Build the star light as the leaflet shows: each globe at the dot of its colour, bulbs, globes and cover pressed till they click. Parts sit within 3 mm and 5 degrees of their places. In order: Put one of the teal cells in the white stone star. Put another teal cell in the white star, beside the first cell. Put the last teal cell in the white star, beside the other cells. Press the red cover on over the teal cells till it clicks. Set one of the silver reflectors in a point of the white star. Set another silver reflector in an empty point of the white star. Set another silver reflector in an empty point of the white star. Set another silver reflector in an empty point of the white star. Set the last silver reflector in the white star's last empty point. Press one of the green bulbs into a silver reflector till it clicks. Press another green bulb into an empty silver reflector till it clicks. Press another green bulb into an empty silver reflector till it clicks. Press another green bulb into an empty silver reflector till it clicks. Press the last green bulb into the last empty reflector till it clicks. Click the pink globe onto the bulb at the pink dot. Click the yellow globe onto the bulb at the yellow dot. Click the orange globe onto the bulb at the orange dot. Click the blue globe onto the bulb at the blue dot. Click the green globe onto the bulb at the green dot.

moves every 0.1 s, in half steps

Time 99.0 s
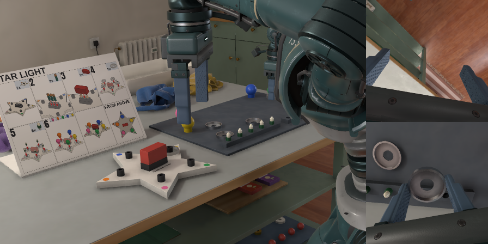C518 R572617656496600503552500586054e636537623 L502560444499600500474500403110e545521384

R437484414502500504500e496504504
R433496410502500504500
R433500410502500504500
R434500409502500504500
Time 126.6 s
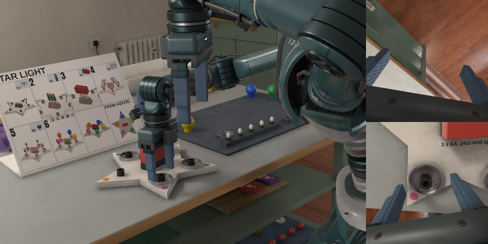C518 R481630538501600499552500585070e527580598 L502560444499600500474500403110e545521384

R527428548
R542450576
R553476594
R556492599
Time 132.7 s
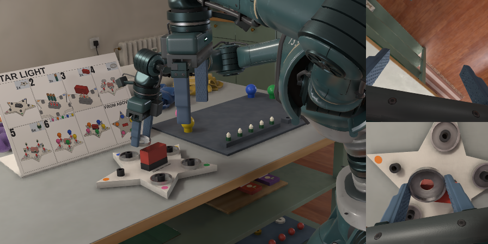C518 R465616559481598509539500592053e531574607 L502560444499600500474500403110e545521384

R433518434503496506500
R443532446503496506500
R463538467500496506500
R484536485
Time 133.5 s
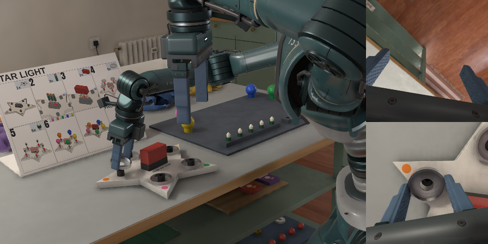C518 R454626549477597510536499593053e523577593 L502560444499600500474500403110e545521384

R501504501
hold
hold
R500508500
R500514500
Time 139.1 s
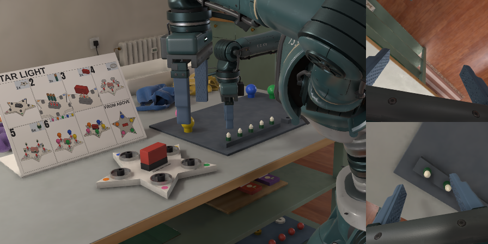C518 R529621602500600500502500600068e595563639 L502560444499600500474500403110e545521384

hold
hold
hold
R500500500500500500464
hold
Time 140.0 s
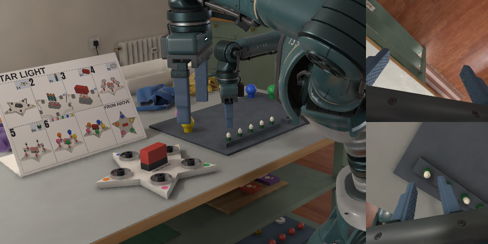C518 R529622602500600500502500600032e595563639 L502560444499600500474500403110e545521384

hold
hold
R500510500
R499530501
R496548502
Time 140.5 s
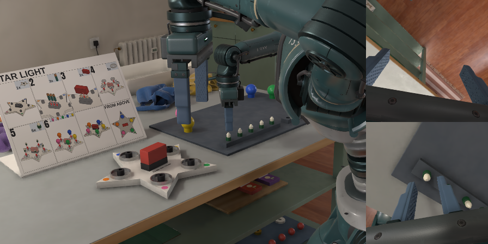C518 R529626602500600500502500600032e594563639 L502560444499600500474500403110e545521384

R497554500
R500544500
R500526500
R500512500
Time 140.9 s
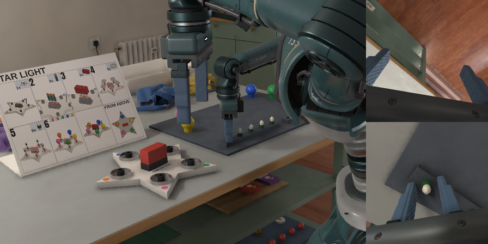C518 R529634602500600500502500600032e593566639 L502560444499600500474500403110e545521384

hold
hold
R500500500500500500468
hold
hold
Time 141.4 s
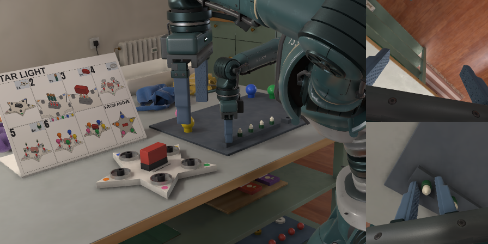C518 R529634602500600500502500600026e593566639 L502560444499600500474500403110e545521384

hold
hold
hold
R500496500
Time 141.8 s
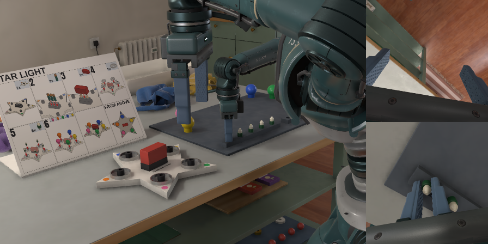C518 R529634602500600500502500600015e593566639 L502560444499600500474500403110e545521384

R500478500
R499456499
R491432495
R479420487
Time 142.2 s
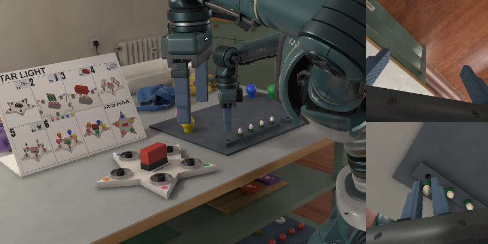C518 R528623602499600500502500600015e593565639 L502560444499600500474500403110e545521384

R457428470
R435448455e405520489
R419472443
R412490439
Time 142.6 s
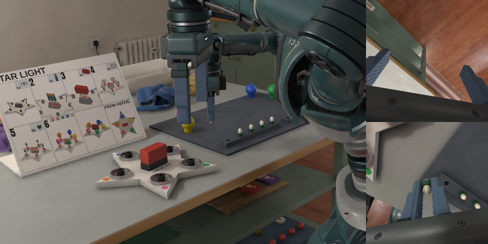C518 R514613592500600500502500600015e576568637 L502560444499600500474500403110e545521384

R412498437
R410500435
R410500435
R409500437
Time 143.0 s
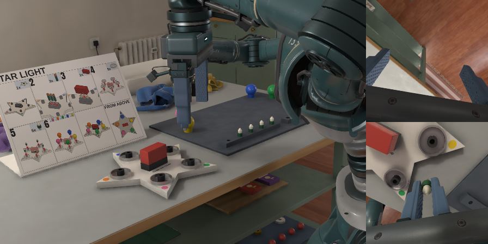C518 R494613578501600500502500600015e553573627 L502560444499600500474500403110e545521384

R410500438
R410500438
R412500437
R412500437
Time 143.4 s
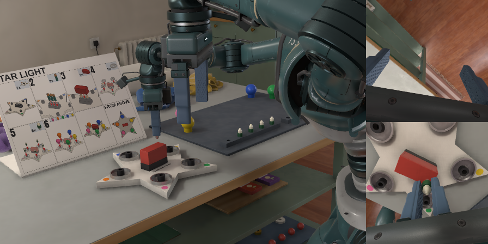C518 R478613566501600500502500600015e535573612 L502560444499600500474500403110e545521384

R410502438
R410506438
R419520446
R433534455500498503500
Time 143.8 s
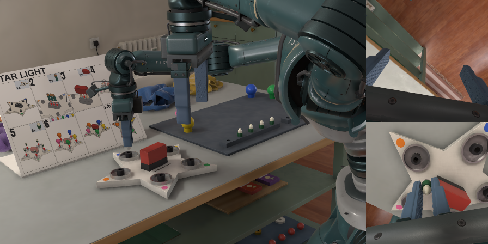C518 R458616552501600500502500600015e522570594 L502560444499600500474500403110e545521384

R456542471
R479540487500500503500
R493530499
R496520502
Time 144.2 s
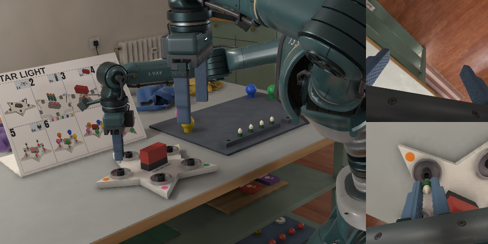C518 R454623550500600500502500600015e519572586 L502560444499600500474500403110e545521384

R499514501
R500508500
hold
hold
R500508500
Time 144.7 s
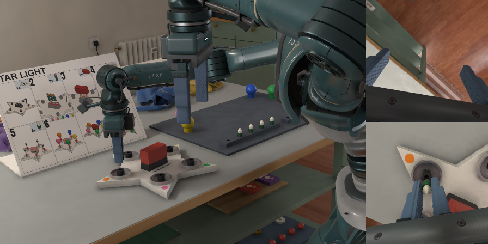C518 R454624550500600500502500600015e519573586 L502560444499600500474500403110e545521384

R500514500
R501516499
R500512500
R500510500
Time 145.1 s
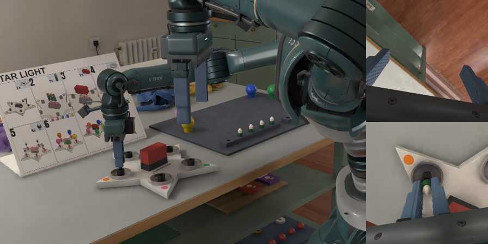C518 R454627549500600500502500600015e520574586 L502560444499600500474500403110e545521384

R500512500
R500512500
R500512500
R500516500
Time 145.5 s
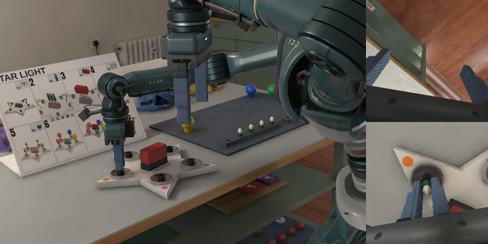C518 R454630549500600500502500600015e520575585 L502560444499600500474500403110e545521384

R500518500
R500522500
R500524500
R500516500
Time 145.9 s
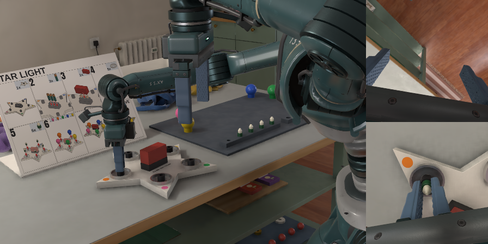C518 R454630549499600500502500600015e520575585 L503560444499600500474500403110e545521384

R500508500
R500500500
R500494500
R500492500
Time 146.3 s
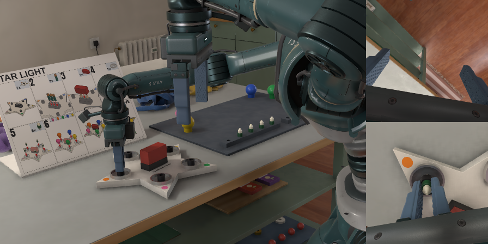C518 R454630549500600500502500600015e520575585 L502560444500600500474500403110e545521384

hold
hold
R500492500500500500517
hold
hold
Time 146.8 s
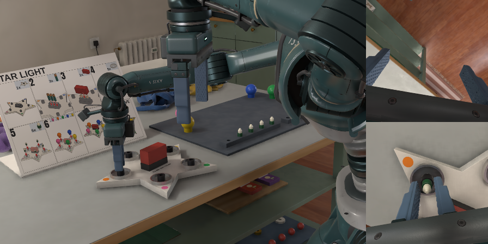C518 R454629549500600500502500600028e520575585 L502560444499600500474500403110e545521384

hold
R500490500
R501468501
R513450509
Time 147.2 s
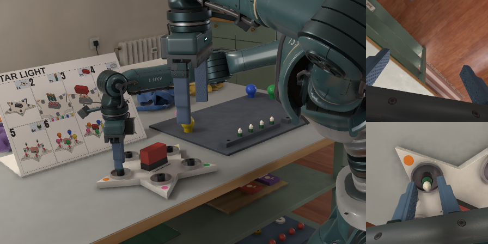C518 R454626549500600500502500600032e519573586 L502560444499600500474500403110e545521384

R531444522
R555454541
R575472554
R588490563
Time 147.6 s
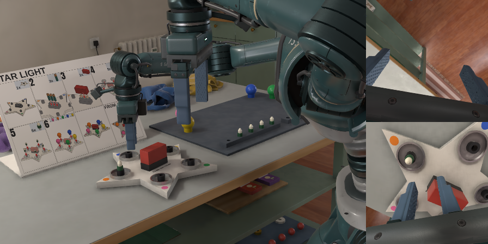C518 R464616557499600500502500600032e525572600 L502560444500600501474500403110e545521384

R591500566
R593502567
R593502565
R591502566
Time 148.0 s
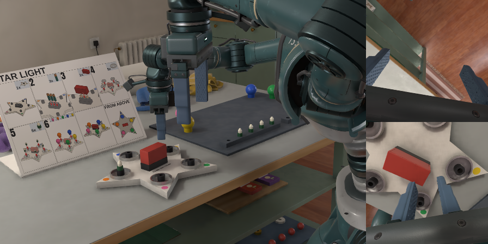C518 R483616571499600500502500600032e541574618 L502560444500600501474500403110e545521384

R593502567
R593502567
R593502565
R593502565
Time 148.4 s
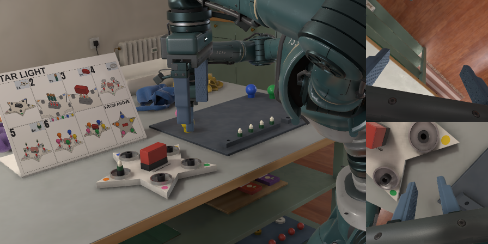C518 R503616585499600500502500600032e561572631 L502560444500600501474500403110e545521384

R591500566
R591500566
R591500566
R588504563
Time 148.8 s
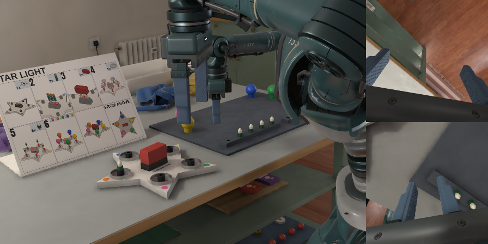C518 R522616599499600500502500600032e586565639 L502560444500600501474500403110e545521384

R585508561
R571514550
R549522536
R528522520
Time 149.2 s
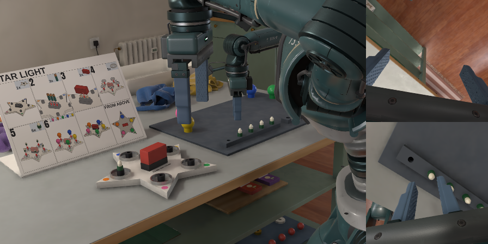C518 R537619609499600500502500600032e606556638 L502560444499600501474500403110e545521384

R512518511
R503510503
R500504500
hold
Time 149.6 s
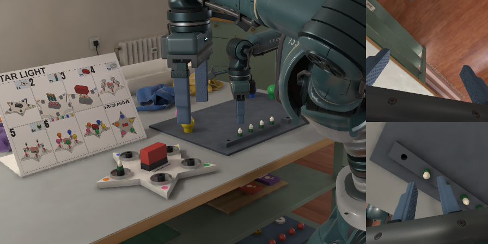C518 R539622611500600500502500600032e607555638 L502560444499600500474500403110e545521384

hold
R500520500
R500542500
R499552499
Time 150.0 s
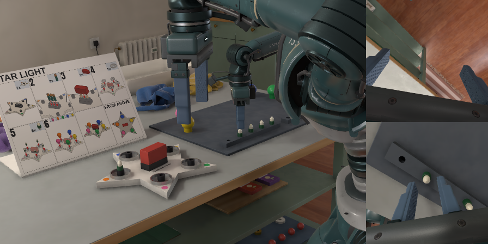C518 R539627610500600500502500600032e607556638 L502560444499600500474500403110e545521384

R499548499
R500534500
R500518500
hold
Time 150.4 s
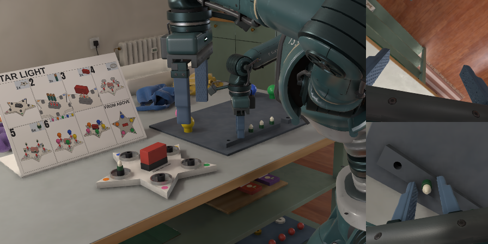C518 R539634610500600500502500600032e605558638 L502560444499600500474500403110e545521384

hold
hold
R500500500500500500468
hold
hold
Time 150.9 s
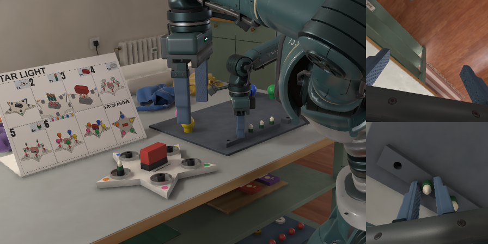C518 R539634610500600500502500600018e605558638 L502560444499600500474500403110e545521384

hold
hold
hold
R500488500
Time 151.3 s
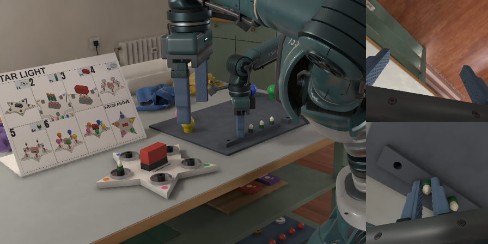C518 R539634610500600500502500600015e605558638 L502560444499600500474500403110e545521384

R500468500
R496442496
R489422488
R476422470
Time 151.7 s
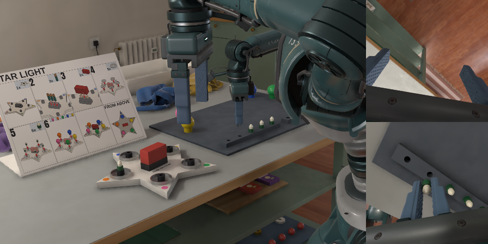C518 R537620609499600501502499600015e606556638 L502560444499600500474500403110e545521384

R458438448
R443460429
R436482418e379548496
R432496414e373544485
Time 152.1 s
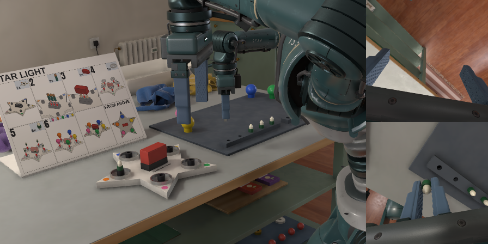C518 R525613593500600501502499600015e587565639 L502560444499600500474500403110e545521384

R432500414e374542473
R432500414
R432500414
R432500412
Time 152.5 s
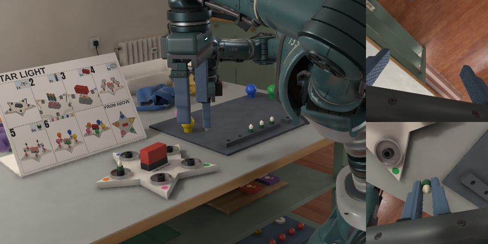C518 R510613575500600500502500600015e561573632 L502560444499600500474500403110e545521384

R432500412e397498444
R432500414e405486441
R432498414
R433500413e420488431
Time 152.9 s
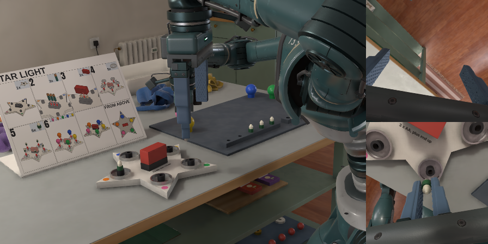C518 R496613557501600501502499600015e540572618 L502560444499600500474500403110e545521384

R432502414e425478427
R435512420
R443528429
R459540450
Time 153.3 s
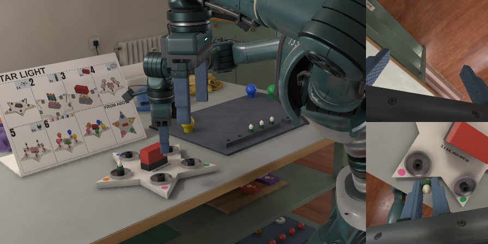C518 R483617540501600501502499600015e526570602 L502560444499600500474500403110e545521384

R477542471
R490536491
R497524497
R500516500
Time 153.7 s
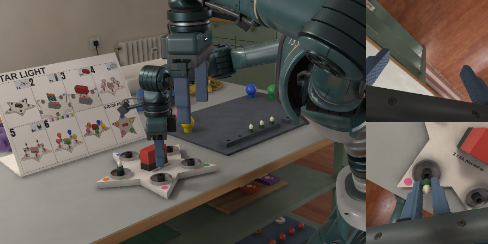C518 R481623538500600500502500600015e525573598 L502560444499600500474500403110e545521384

R501510501
hold
R500502500
hold
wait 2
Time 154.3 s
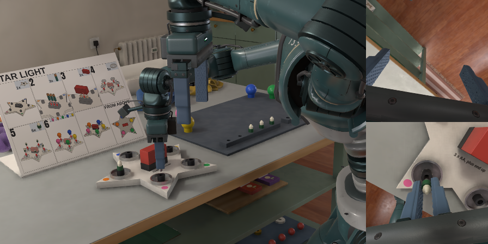C518 R481625538500600500502500600015e525574598 L502560444499600500474500403110e545521384

R500506500
R500514500
R500516500
R500514500
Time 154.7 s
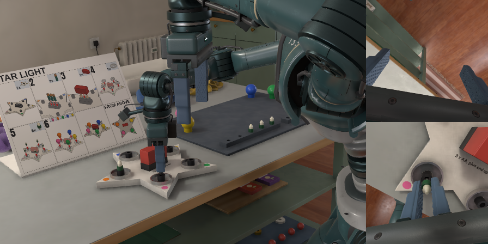C518 R481627538500600500502500600015e525575598 L502560444499600500474500403110e545521384

R500512500
R500512500
R500510500
R500510500
